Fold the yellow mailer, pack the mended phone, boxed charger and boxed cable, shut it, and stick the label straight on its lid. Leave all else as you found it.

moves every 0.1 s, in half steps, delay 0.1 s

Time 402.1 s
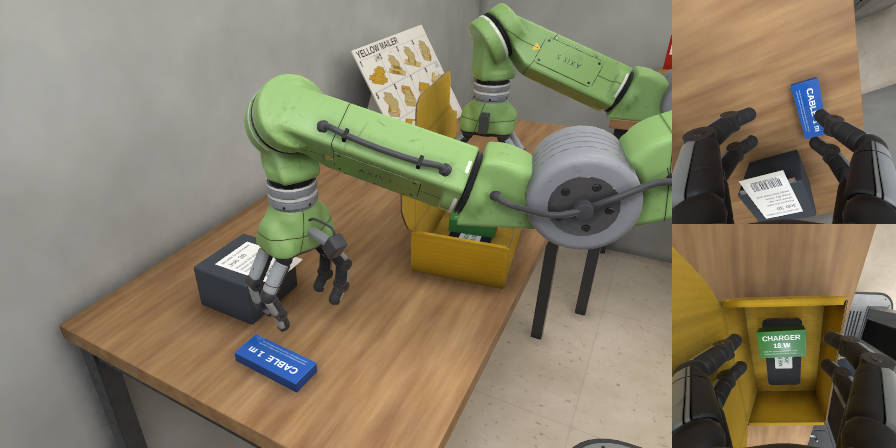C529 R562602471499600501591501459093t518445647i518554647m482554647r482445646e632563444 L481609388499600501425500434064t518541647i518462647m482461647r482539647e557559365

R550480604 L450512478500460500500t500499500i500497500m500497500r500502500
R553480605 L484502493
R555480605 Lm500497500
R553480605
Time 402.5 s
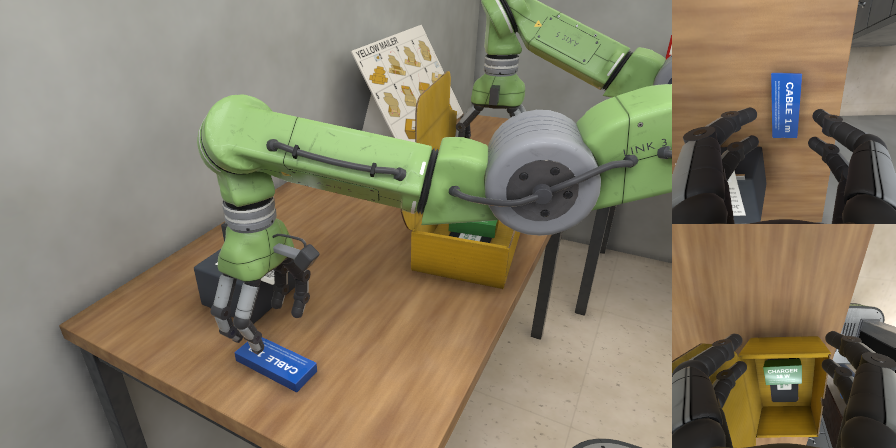C529 R572598493500600500591500459093t518445647i518555647m482554647r482445646e633558449 L472612384501600500443501418062t518539647i518461647m482461646r482539646e547554364

R550480602
R544482593
R529488559
R513494524
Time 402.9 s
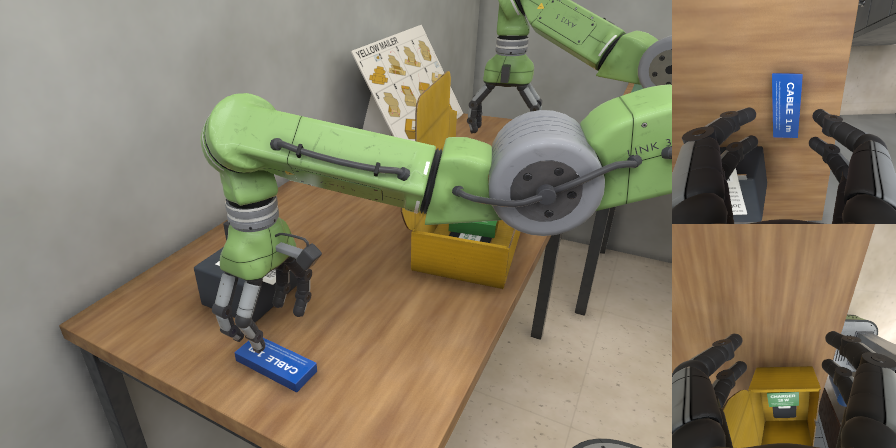C529 R582594514500600500591500459093t518445647i518555647m482554647r482445646e632554458 L472612384500600500443500418063t518539647i518461647m482461646r482539646e547554364

hold
R502498498
R502500498500500500500
hold
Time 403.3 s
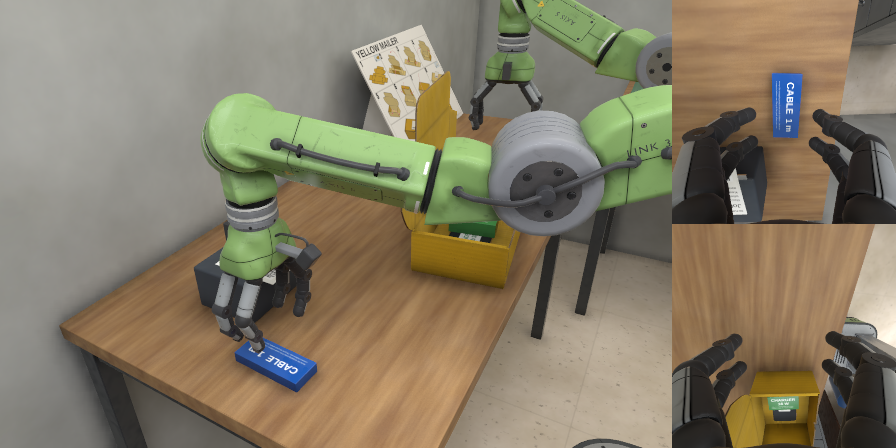C529 R583594515500600500591500459093t518445647i518555647m482554647r482445646e632553459 L472612384500600500443500418063t518539647i518461647m482461646r482539646e547554364

hold
hold
L504498499
L505496497
hold
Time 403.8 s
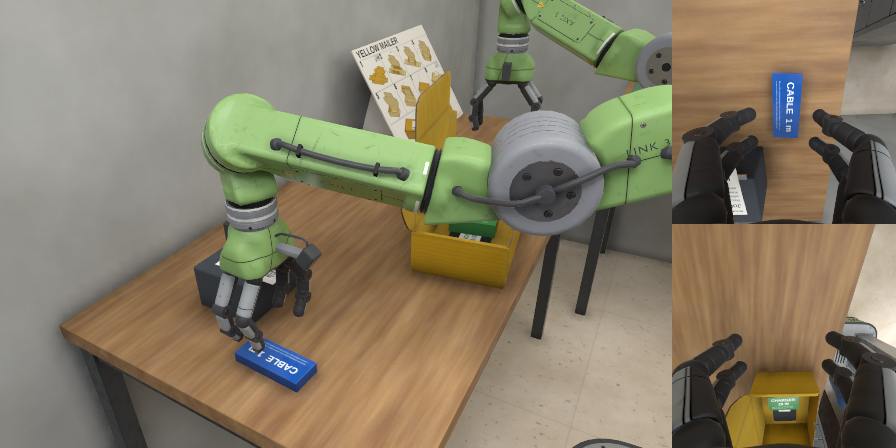C529 R583594515500600500591500459093t518445647i518555647m482554647r482445646e632553460 L472612384500600500443500418063t518539647i518461647m482461646r482539646e547554364

hold
hold
L503526495
L504554491500498500500
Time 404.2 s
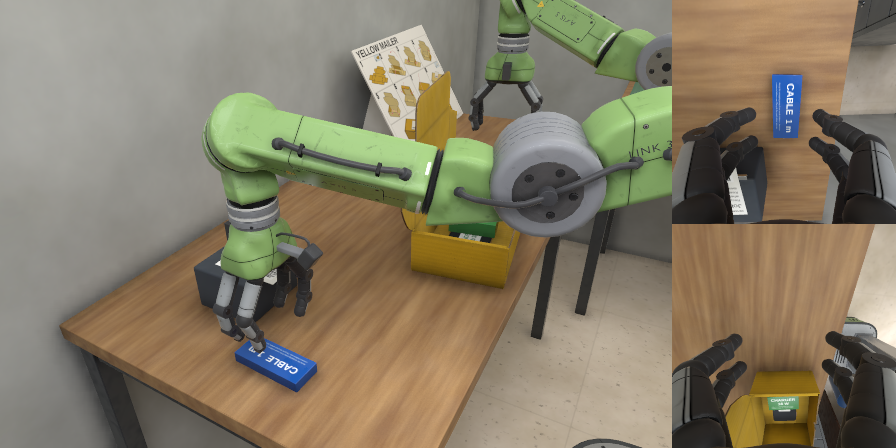C529 R583594515500600500591500459093t518445647i518555647m482554647r482445646e632553460 L473612384500600500443500418063t518539647i518461647m482461646r482539646e547555364

L504562491
L501552496
L502538500
R502498500 L504524499
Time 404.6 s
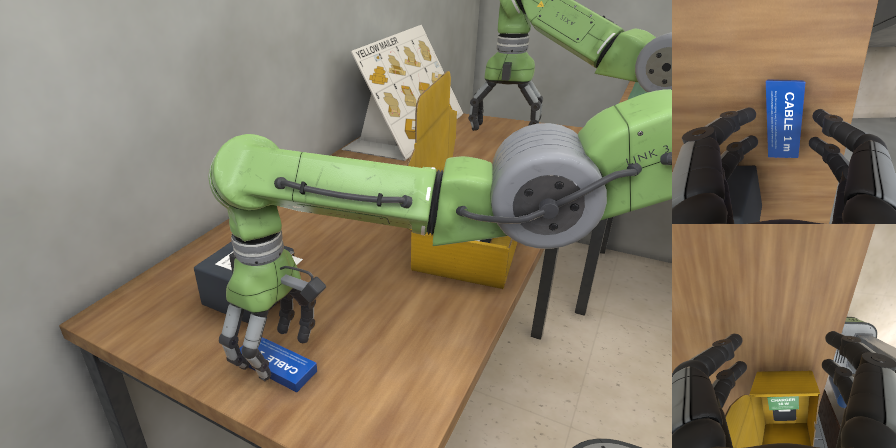C529 R583594515500600500591500459093t518445647i518555647m482554647r482445646e632553460 L473624382501600500444500417063t518539647i518461647m482461646r482539646e548557363

L504512499
L502502500
hold
hold
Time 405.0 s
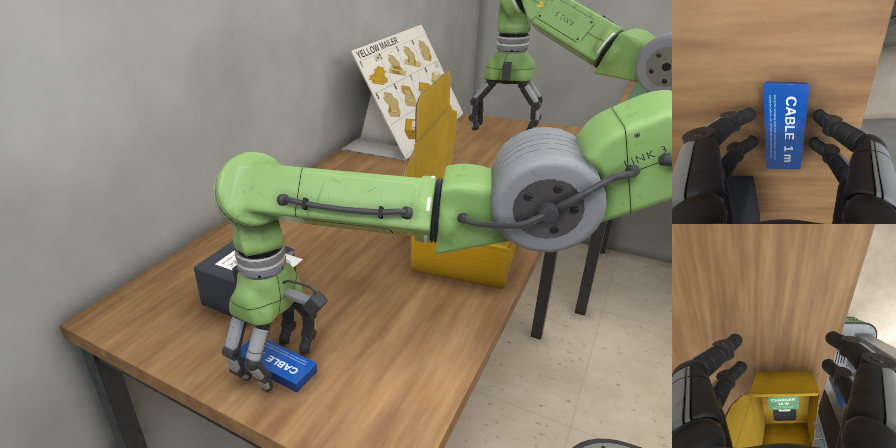C529 R583594515500600500591500459093t518445647i518555647m482554647r482445646e632553460 L473627383500600500444500417063t518539647i518461647m482461646r482539646e548558363

Lt500497500i500503500m500503500r500497500
Lt500492500i500508500m500508500r500492500
Lt500488500i500512500m500512500r500488500
Lt500488500i500512500m500512500r500488500
Lt500498500i500503500m500503500r500497500
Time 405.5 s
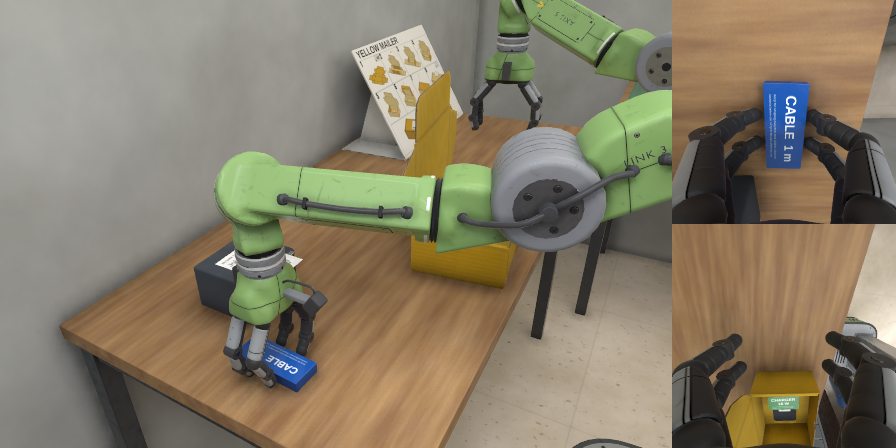C529 R583594515500600500591500459093t518445647i518555647m482554647r482445646e632553460 L473627383500600500444500417045t518530647i518469647m482469647r482531647e548558363

Lt500495498i500508498m500507498r500493498
Lt500491497i500513496m500513496r500487496
Lt500489497i500515496m500515496r500485496
hold
L502492498
L502484498
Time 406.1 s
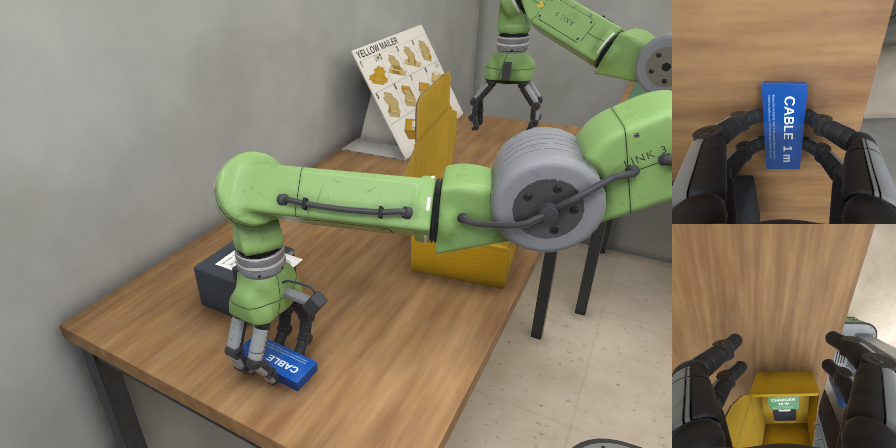C529 R583594515500600500591500459093t518445647i518555647m482554647r482445646e632553460 L473627383500600500443500417040t518527646i518472646m482472646r482528646e548558363

L502470498m500513497
L506454499500506500500
L524424499500528500500
L547402500500552500500
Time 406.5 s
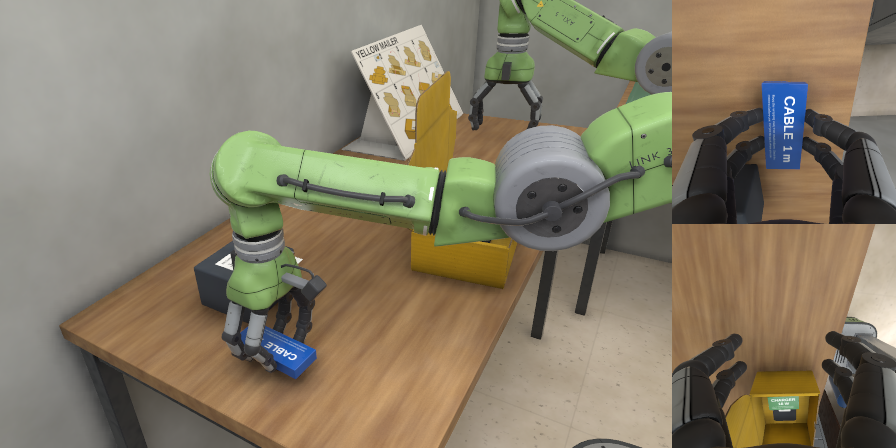C529 R583594515500600500591500459093t518445647i518555647m482554647r482445646e632553460 L474620382500600500440500420040t518527646i518472646m482472646r482528646e548558363

L575410509498568500500
L598432518498576498500
L612460526500578498500
L617480533500580498500
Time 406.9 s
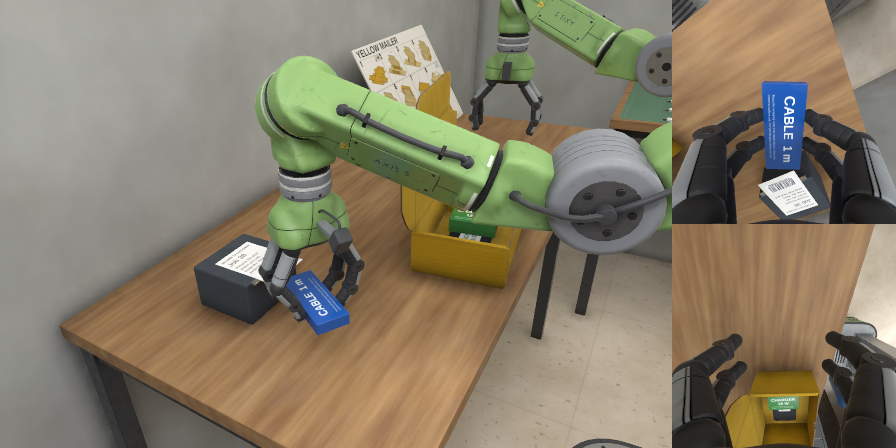C529 R583594515500600500591500459093t518445647i518555647m482554647r482445646e632553460 L491602385498600500409498459040t518527646i518472646m482472646r482528646e561559362

L622492536499580496500
L622494538499580496500
L618496545500576498500
L610496557500568498500
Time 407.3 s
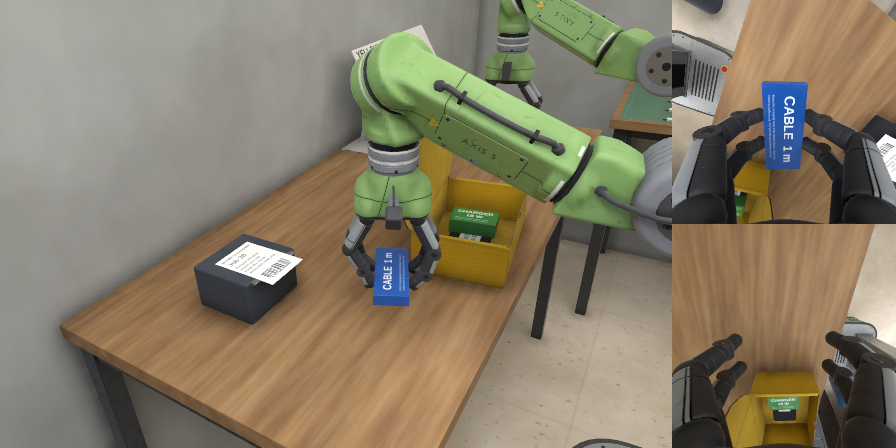C529 R583594515500600500591500459093t518445647i518555647m482554647r482445646e632553460 L516600393499600500401499517040t518527646i518472646m482472646r482528646e581561361

L596498576499542496500
L579498594499516496500e515494521
Re500502500 L565500607e503488534
L556500613e493490544
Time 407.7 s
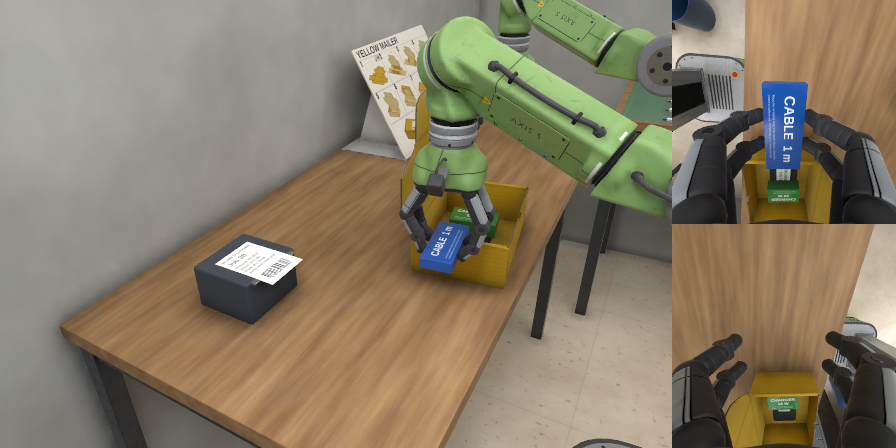C529 R583594515500600500591500459093t518445647i518555647m482554647r482445646e632553460 L535599411499600500409500542040t518527646i518472646m482472646r482528646e591560362

Re500496500 L553500616502500500500e489496555
L553500616e487496564
L552498612
L546498603
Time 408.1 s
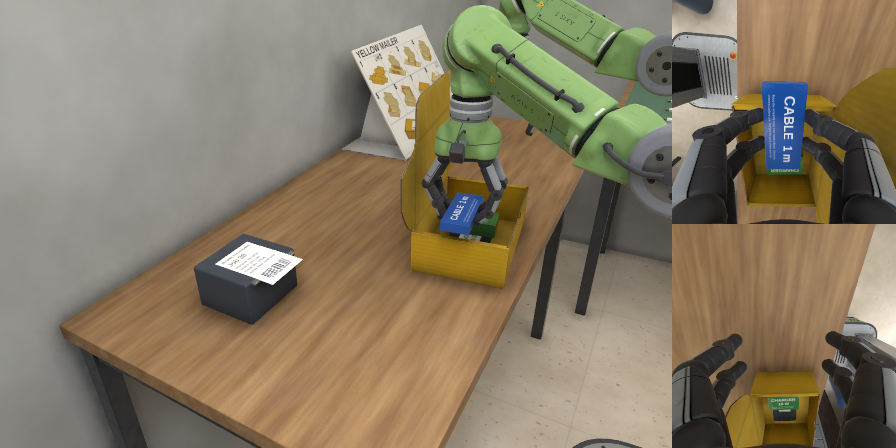C529 R583594516500600500591500459093t518445647i518555647m482554647r482445646e632552460 L546600436500600499409500542040t518527646i518472646m482472646r482528646e589558373

L530498567
L514500526
L503500504
hold
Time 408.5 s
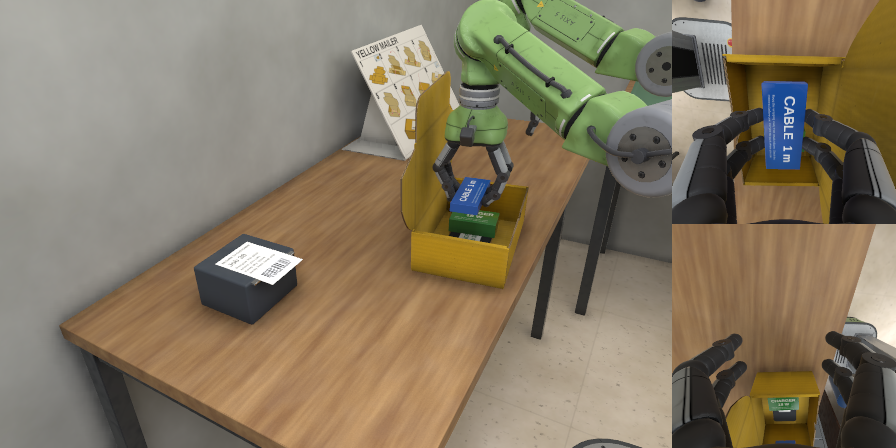C529 R583594516500600500591500459093t518445647i518555647m482554647r482445646e632553460 L551600448500600499409500542040t518527646i518472646m482472646r482528646e588557383

hold
hold
L502522498
L502548498
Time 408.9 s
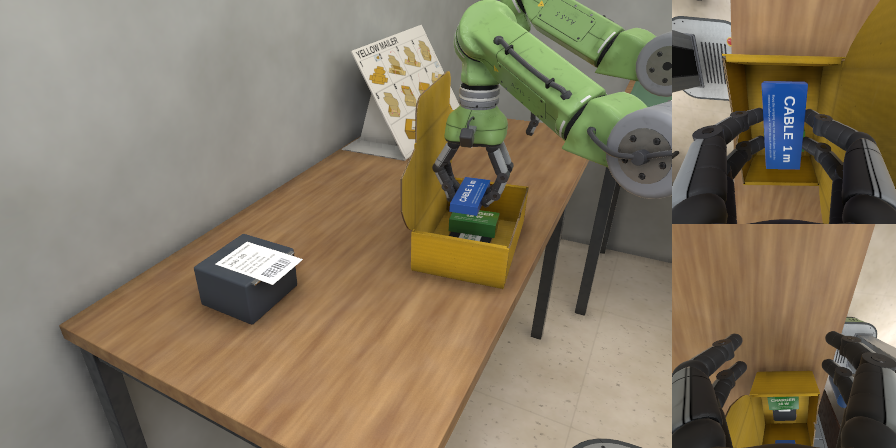C529 R583594516500600500591500459093t518445647i518555647m482554647r482445646e632553460 L551600448500600500409500542040t518527646i518472646m482472646r482528646e588557383

L500568498
L500574498
L501570496
L502558498
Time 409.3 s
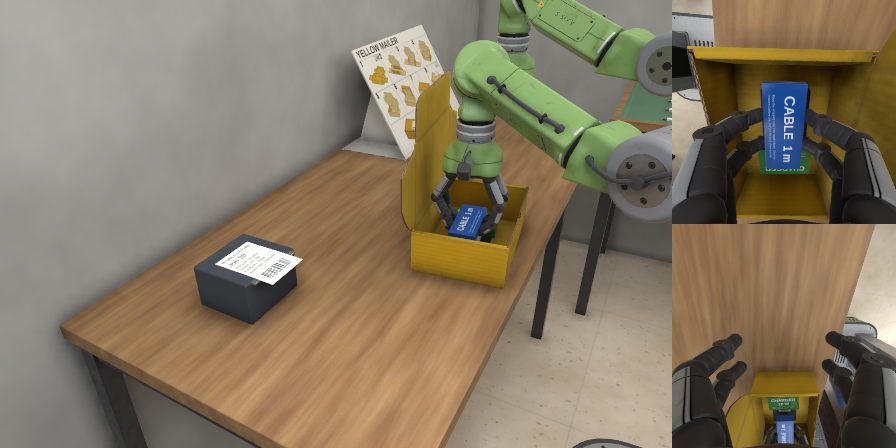C529 R583594516500600500591500459093t518445647i518555647m482554647r482445646e632553460 L551615448500600500409500542040t518527646i518472646m482472646r482528646e588564382

L502540498
L501528496
L501518496
L501512496
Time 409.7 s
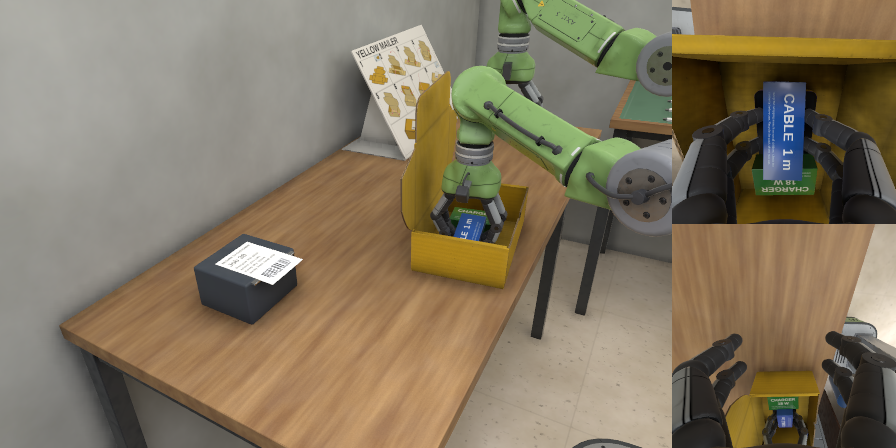C529 R583594515500600500591500459093t518445647i518555647m482554647r482445646e632553460 L551622448500600501409500542040t518527646i518472646m482472646r482527645e589568381

L501512496
hold
hold
L501504496t500493498i500512497m500512498r500490498
L501496494t500494498i500511497m500510498r500491498
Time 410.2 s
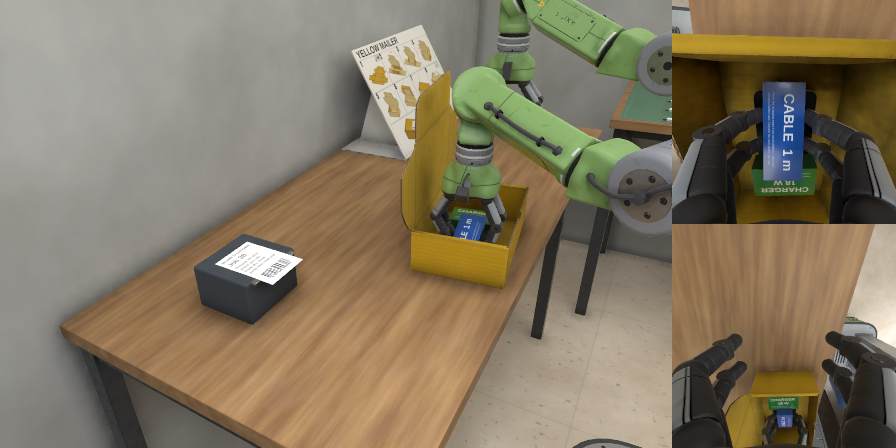C529 R583594515500600500591500459093t518445647i518555647m482554647r482445646e632553460 L551623448500600501409499542039t518527646i518472646m482472646r482527645e589568381

L500494490t500494499i500510498m500509499r500492499
L497496486t500494499i500509498m500508499r500492499
L498500488t500495499i500508498r500492499
L498504492m500507498
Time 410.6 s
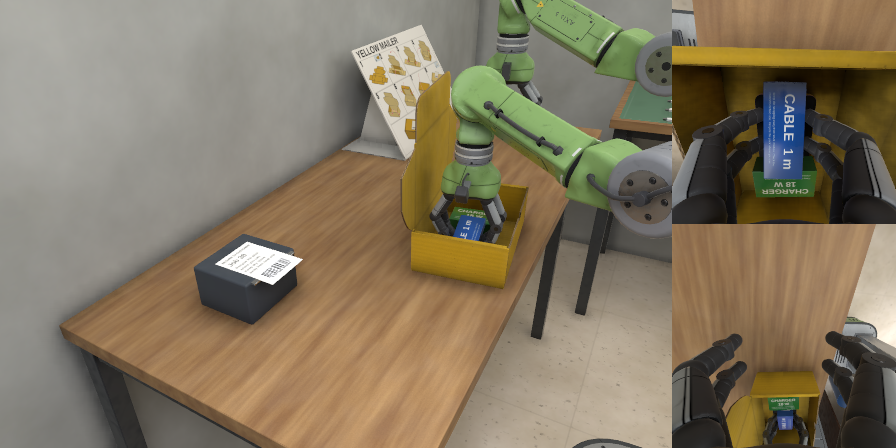C529 R583594516500600500591500459093t518445647i518555647m482554647r482445646e632553460 L551622447500600500409500542040t518528646i518472646m482472646r482528646e589568380

L501506496r500492498
L502506498i500507498r500493498
L500504498
L500504498
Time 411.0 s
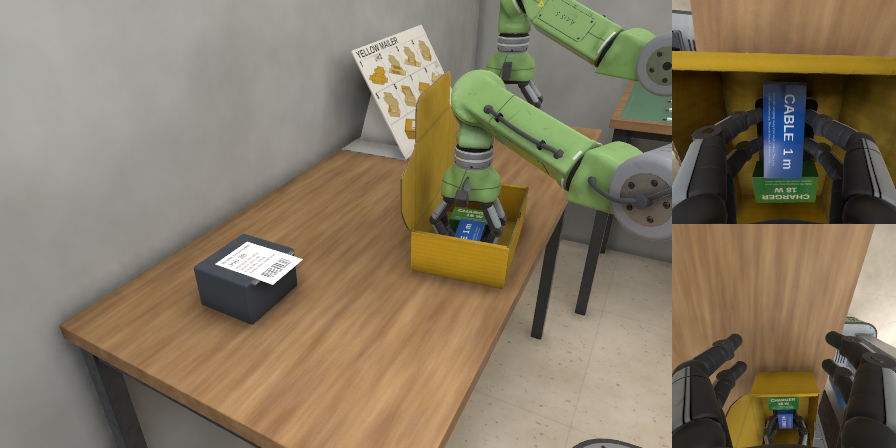C529 R583594516500600500591500459093t518445647i518555647m482554647r482445646e632553460 L551624446500600500409500542040t518528646i518471646m482472646r482528646e589568379

hold
hold
hold
L500506498
L499510496
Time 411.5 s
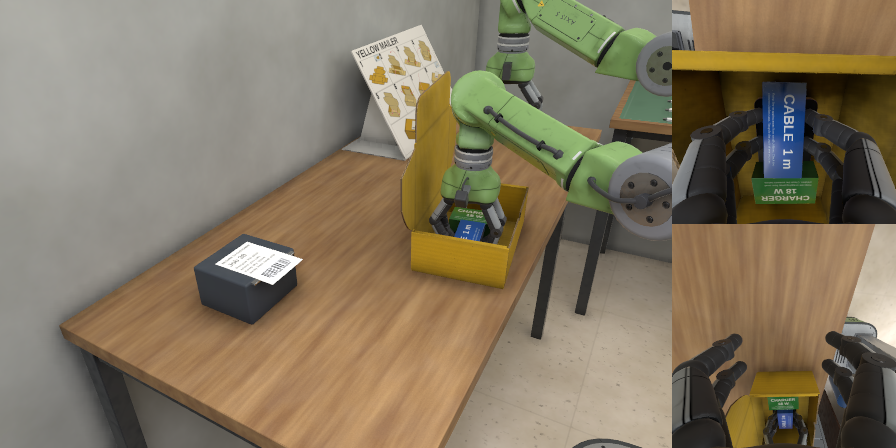C529 R583594516500600500591500459093t518445647i518555647m482554647r482445646e632553460 L551624446500600500409500542040t518528646i518471646m482471646r482528646e589568379

L501508496
L501506496
Lt500496499i500507499m500507499
Lr500493499
R495492497 Lt500497499i500506499m500505499r500495499
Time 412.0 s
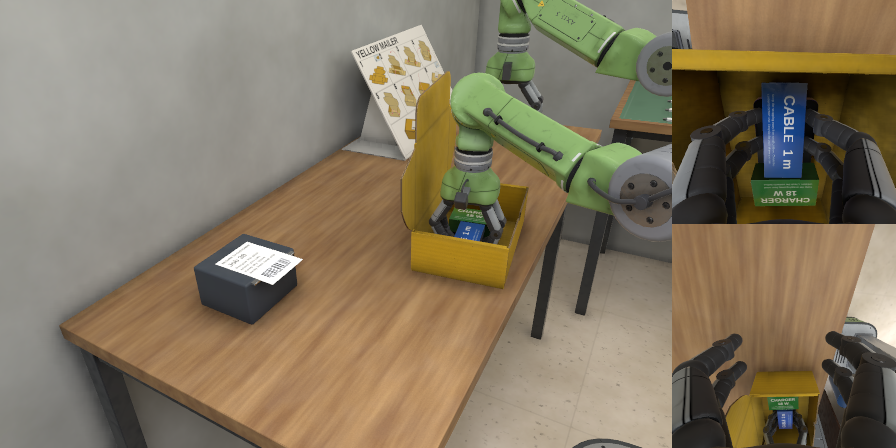C529 R583594516500600500591500459093t518445647i518555647m482554647r482445646e632553460 L551625446500600500409500542041t518528646i518471645m482471646r482528646e589569379

R475464489503500504500 L501504496t500499500i500502500m500502500r500498500
R453434481503500505500 L501500496t500501500i500499500m500499500r500501500
R442420477503500505500 L501492496t500501500i500499500r500501500
R440416476504500507500 L499480496t500502500i500498500m500498500r500502500
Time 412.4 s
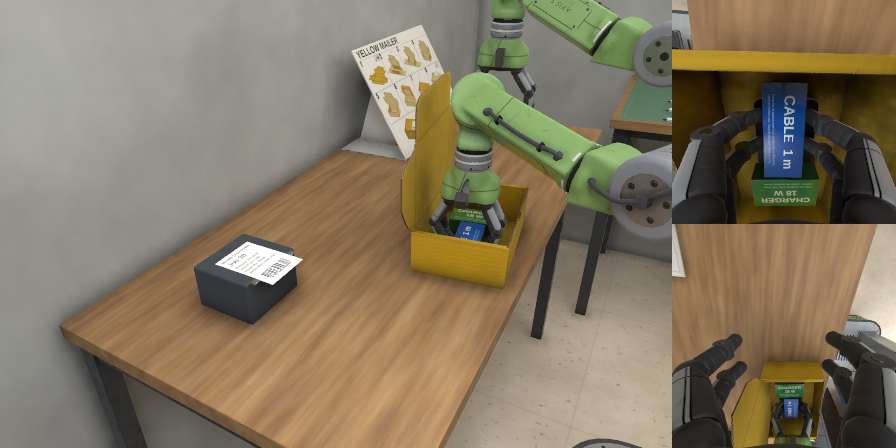C529 R576585513497600501591503459093t518445647i518555647m482554647r482445646e629549460 L551624446500600500409500542043t518529646i518470646m482470646r482529646e589569379

R442416475504500507500 L500450498t500502500i500498500m500498500r500502500
R448422478504500507500 L502420498t500503500i500497500m500497500r500503500
R468452486 L502404491t500503500r500503500
R491482494 L500406480t500503500m500498500r500503500
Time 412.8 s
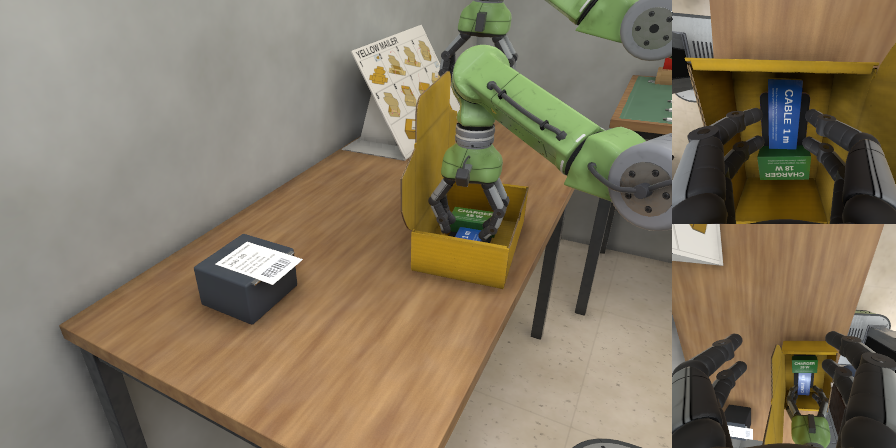C529 R564568509493600504591509459093t518445647i518555647m482554647r482445646e623539461 L550612446499600500409499542048t518532646i518468646m482468646r482532646e589565380

L479438441i500499501m500498500
L459472402500498500500i500499501
R501500496 L448490380500498502500
L445492377500500502500
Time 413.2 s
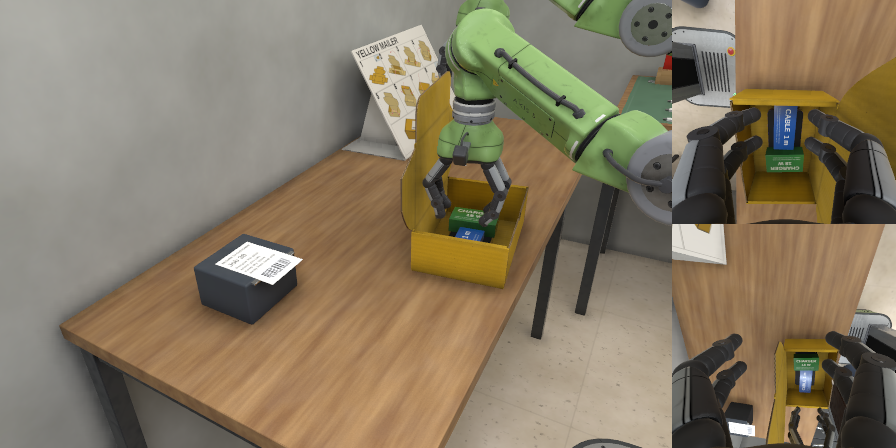C529 R564567509492600504591509459093t518445647i518555647m482554647r482445646e622537461 L545601431499600501409499541052t518534646i518466646m482466646r482534646e589560373

L441486384500500502500
L434474399499500504500
L423448436499500504500
L415424477499500504500
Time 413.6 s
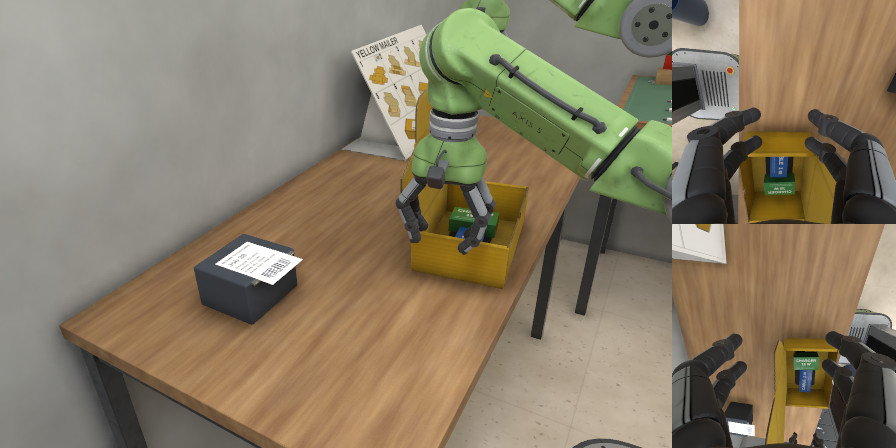C529 R563567508492600504591509459093t518445647i518555647m482554647r482445646e622537461 L531596409497600503409496541052t518534646i518466647m482466646r482534646e591559362

L410410500501500504500
L410408511501500506500
L411408515501500506500
L421412513501500506500
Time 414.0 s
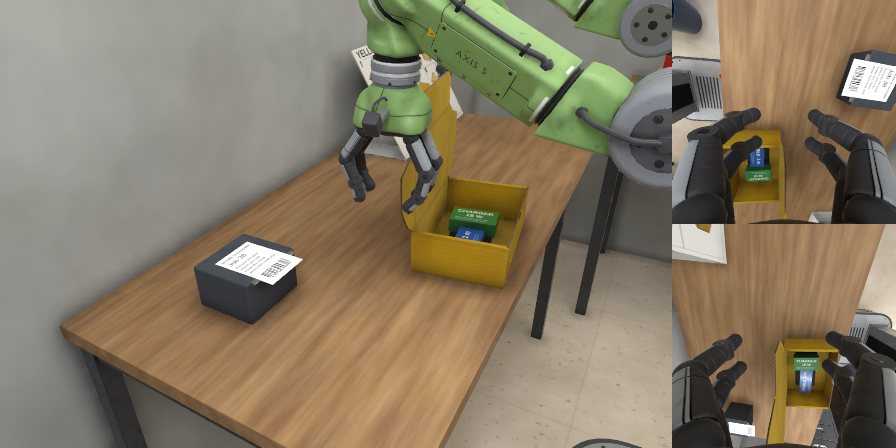C529 R563568509492600504591509459093t518445647i518555647m482554647r482445646e622538461 L511577409494600503409493541052t518534646i518466647m482466646r482534646e577546368

L452444506
L484480499
hold
hold
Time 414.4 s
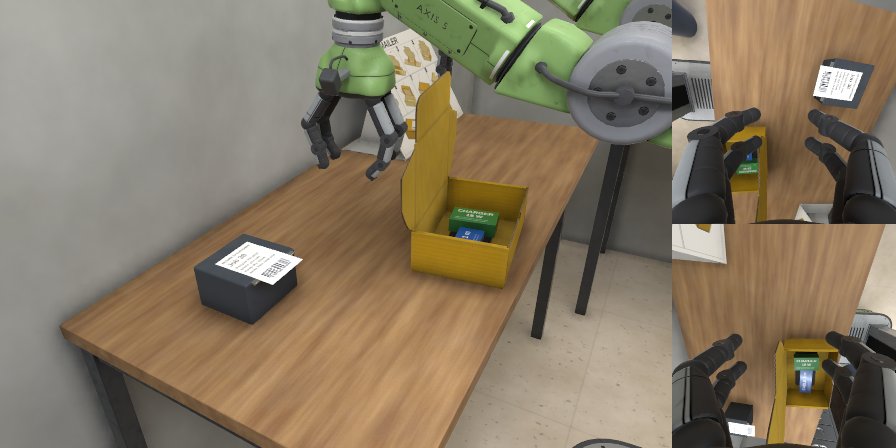C529 R563568509492600504591509459093t518445647i518555647m482554647r482445646e622538461 L502568411493600504409492541052t518534646i518466647m482466646r482534646e568536372

hold
hold
B498496500
B492485499
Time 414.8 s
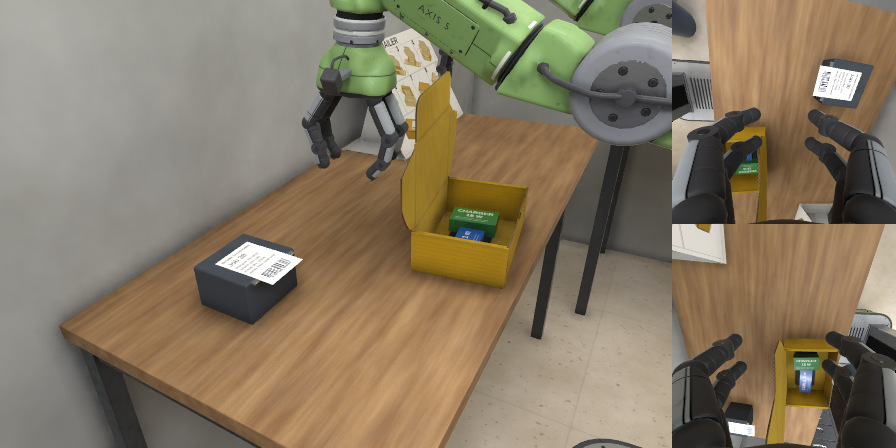C529 R563568509492600504591509459093t518445647i518555647m482554647r482445646e622537461 L502568411492600504409491541052t518534646i518466647m482466646r482534646e568536372

B485471498
B480462497
B479459496
B481464496
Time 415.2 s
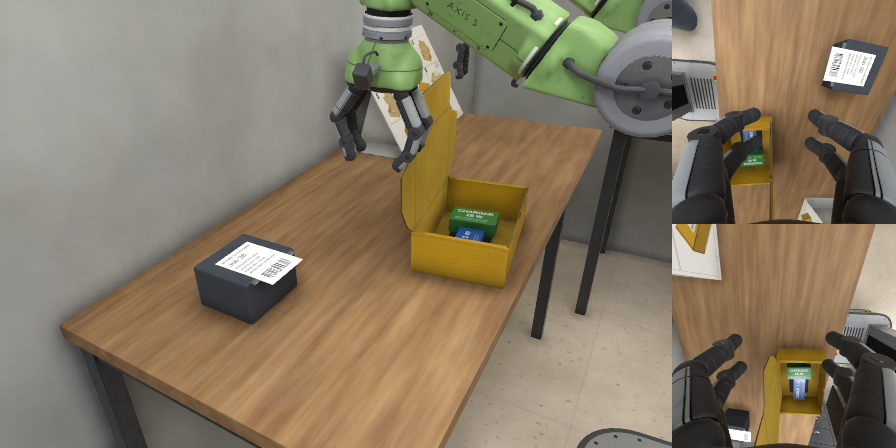C529 R576567517493600504590508458093t518445647i518555647m482554647r482445646e633537468 L514568420493600504409491541052t518534646i518466647m482466646r482534646e578536379

B488476498
hold
hold
hold
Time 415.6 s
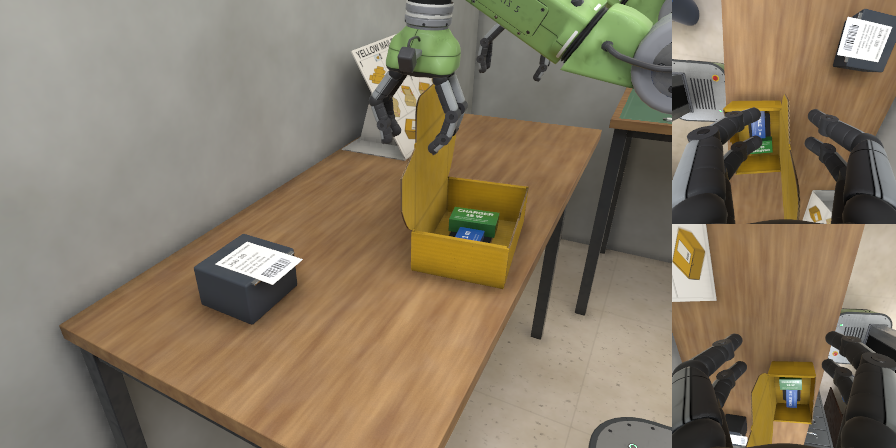C529 R586568525492600504590509458093t518445647i518555647m482554647r482445646e643537476 L524567427492600504410491542052t518534646i518466647m482466646r482534646e587537387

hold
hold
hold
hold
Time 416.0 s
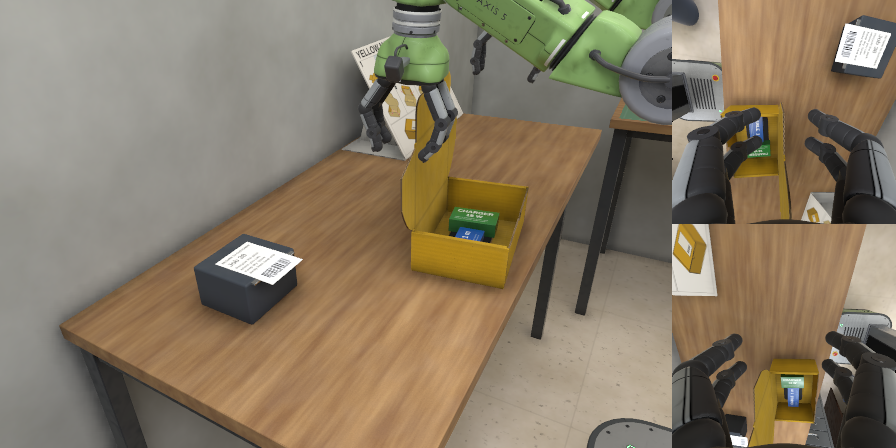C529 R584567523493600504590509458093t518445647i518555647m482554647r482445646e642537475 L521568425493600504410492542052t518534646i518466647m482466646r482534646e587536386

hold
hold
hold
R479516449504500507500t500506500i500496500m500497500r500504500 L538528488504500507500t500497500i500504500m500503500r500497500
